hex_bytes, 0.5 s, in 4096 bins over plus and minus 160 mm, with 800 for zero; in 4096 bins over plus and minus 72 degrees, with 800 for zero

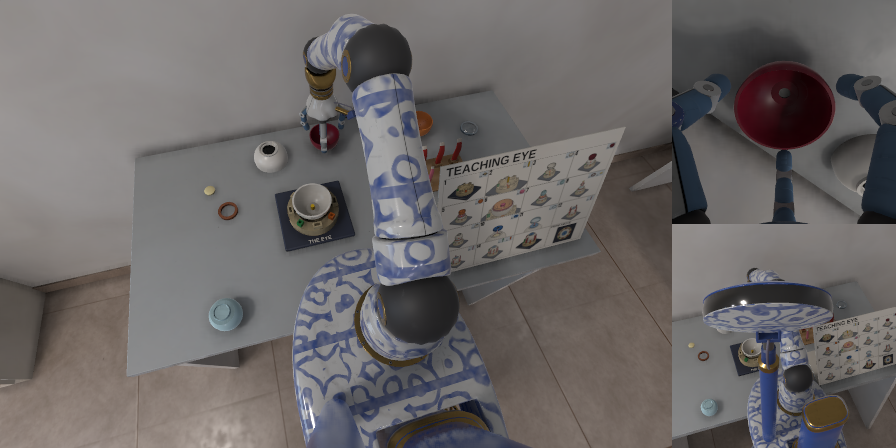R -36 712 650, 0 100 0, -85 0 -52, 101, tips 0 -59 147, 50 29 147, -51 29 147. Base. Head -15 64. Camera 762, 0 90 44, 100 0 0

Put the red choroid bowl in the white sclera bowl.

8008008008008008006418008518017A67D080085B7D2800800800800800800
